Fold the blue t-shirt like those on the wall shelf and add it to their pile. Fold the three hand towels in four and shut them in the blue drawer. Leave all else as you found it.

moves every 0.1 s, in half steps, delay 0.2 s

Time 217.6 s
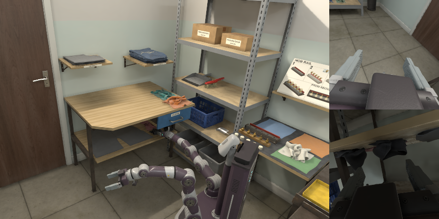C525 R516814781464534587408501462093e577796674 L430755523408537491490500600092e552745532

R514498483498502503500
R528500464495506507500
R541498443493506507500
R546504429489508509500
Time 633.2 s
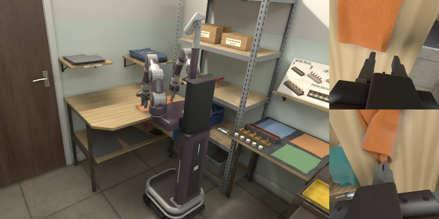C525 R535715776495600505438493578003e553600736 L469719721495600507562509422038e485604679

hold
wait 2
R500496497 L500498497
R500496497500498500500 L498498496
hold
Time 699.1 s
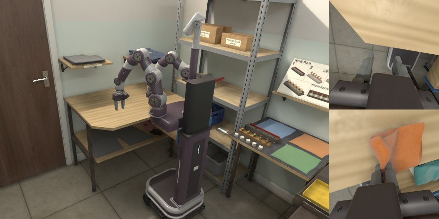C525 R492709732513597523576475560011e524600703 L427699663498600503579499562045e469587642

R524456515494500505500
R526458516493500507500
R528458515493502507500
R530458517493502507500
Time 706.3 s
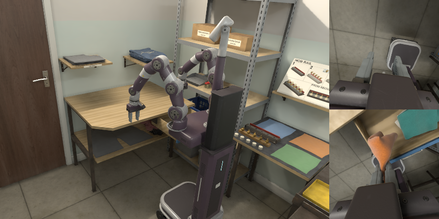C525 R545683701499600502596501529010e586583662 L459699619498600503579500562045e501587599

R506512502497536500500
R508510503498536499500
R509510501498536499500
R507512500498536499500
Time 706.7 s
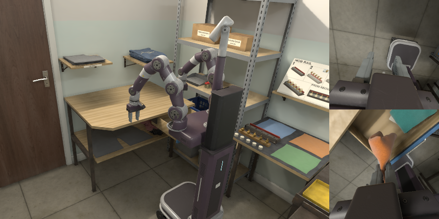C525 R546686702500600501600500504010e585584664 L459699619498600503579500562045e501587599

R507514500498534499500
R507514500498536499500
R507514500500536500500
R507514500500536500500
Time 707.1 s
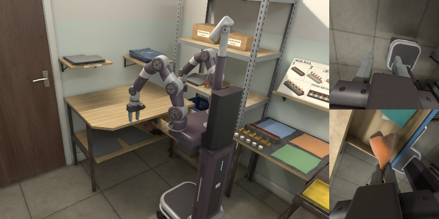C525 R547689702501600499597499478010e583585666 L459699619498600503579500562045e501587599

R508516499498534499500
R508516499500536497500
R507516500501536498500
R507516500500536500500
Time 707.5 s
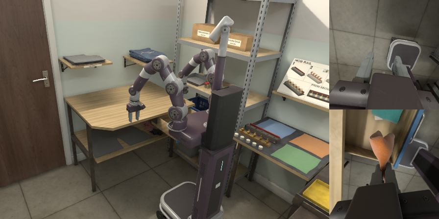C525 R548693702502600499588498453010e582587668 L459699619498600503579500562045e501587599

R508516499498536499500
R508514499500536497500
R507514500501534498500
R507512500500528500500
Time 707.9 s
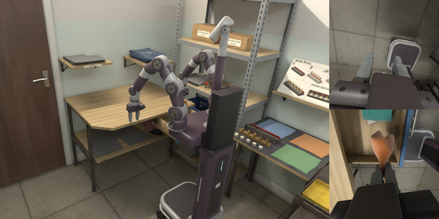C525 R549697702502600498573497432010e581588670 L459699619498600503579500562045e501587599

R506508499500520500500
hold
hold
hold
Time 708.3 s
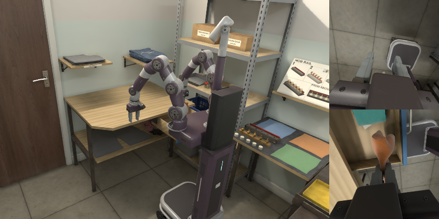C525 R550699702502600497562497422010e580589671 L459699619498600503579500562045e501587599

hold
hold
hold
R503498500500502500500
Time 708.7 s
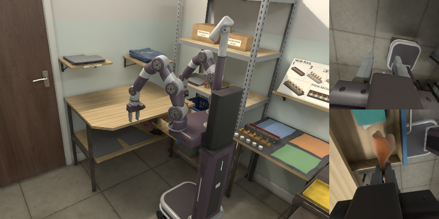C525 R550699702502600498562497422010e580589671 L459699619498600503579500562045e501587599

hold
hold
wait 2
R502506497
R506512495
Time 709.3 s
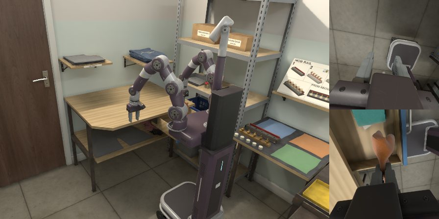C525 R550699702502600497562497422010e580589671 L459699619498600503579500562045e501587599

R510520493498500499500
R511526491
R513528489
R513526489
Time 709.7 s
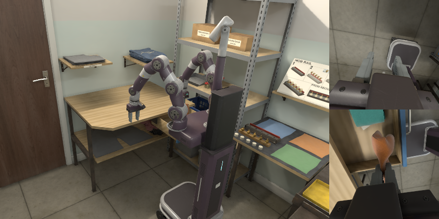C525 R552703701503600497562495422010e579590672 L459699619498600503579500562045e501587599

R514526488498500499500
R514526488
R513526485497502498500
R514526483
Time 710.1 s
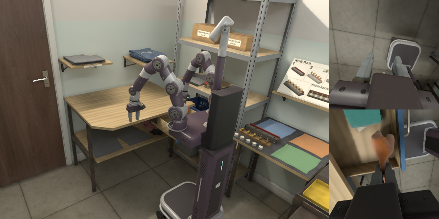C525 R554709699503600496562495422010e577593674 L459699619498600503579500562045e501587599

R514524483497500498500
R516524482
R516524482497500498500
R514524483
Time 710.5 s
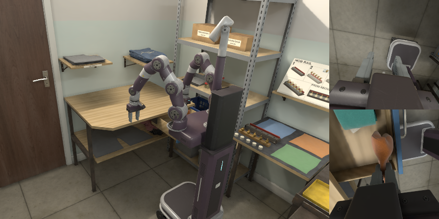C525 R557715695505600494562492422010e575595676 L459699619498600503579500562045e501587599

R512520487497500498500
R510512490
R505504493
hold
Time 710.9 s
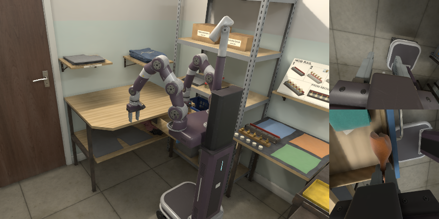C525 R559719693507599492562490422010e573597678 L459699619498600503579500562045e501587599

hold
hold
hold
hold
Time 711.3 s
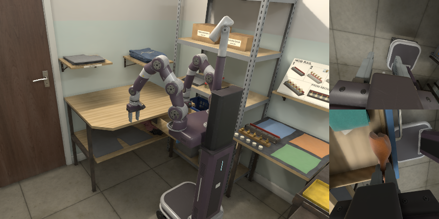C525 R559719692507599492562490422010e573598678 L459699619498600503579500562045e501587599

hold
hold
hold
R502506501
R499512504
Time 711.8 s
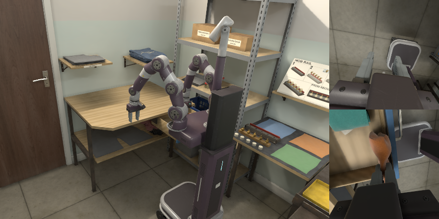C525 R559719692506599492562490422010e573598678 L459699619498600503579500562045e501587599

R497520508
R495522511
R492520514498500499500
R489514519
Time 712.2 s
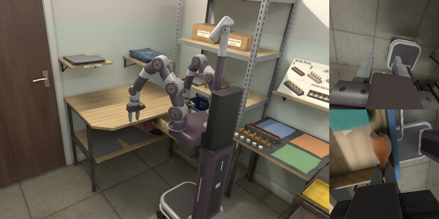C525 R558723694507599492562489422010e571601681 L459699619498600503579500562045e501587599

R485510521498500499500
R484506523498500499500
R484506523497502498500
R484508523
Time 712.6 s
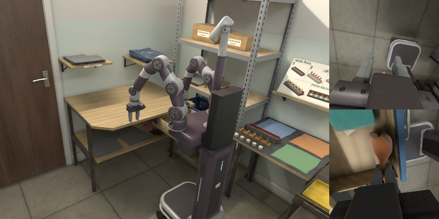C525 R555726698508599490562488422010e568605684 L459699619498600503579500562045e501587599

R484510523497500498500
R485512521497500498500
R484514518497500498500
R484514518497500498500
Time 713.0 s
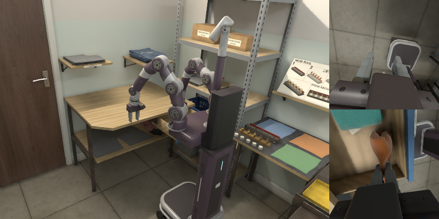C525 R551728703510599488561484422010e566609688 L459699619498600503579500562045e501587599

R486514520497500498500
R486514520497500498500
R486514520497500498500
R486514520497500498500
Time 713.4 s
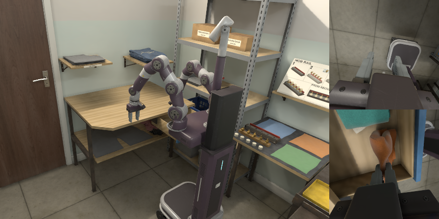C525 R548731707512598485561481423010e563614691 L459699619498600503579500562045e501587599

R487516518
R487518518
R486518520500500503500
R484518518502500504500
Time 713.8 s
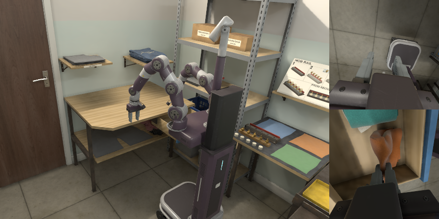C525 R545735711513598483560479423010e561620694 L459699619498600503579500562045e501587599

R486520517503500502500
R487520518
R486520520503500502500
R486520520505500503500
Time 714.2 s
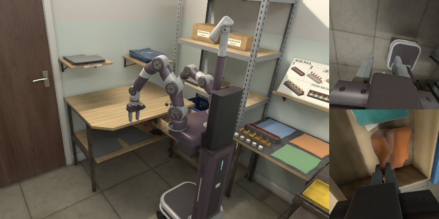C525 R541739715512598485561481423010e559625696 L459699619498600503579500562045e501587599

R487520518507500505500
R487520518508500506500
R487522518510500510500
R487522518510500510500
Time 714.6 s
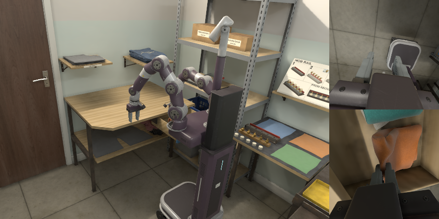C525 R538744720509599488561485422010e558630698 L459699619498600503579500562045e501587599

R486522520513500509500
R486522517513500509500
R488518513510500507500
R493510510507500505500
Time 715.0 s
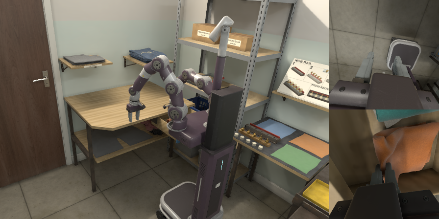C525 R535749724503600495562494422010e557633698 L459699619498600503579500562045e501587599

R498504506
hold
R500498500500500503500
R501498498
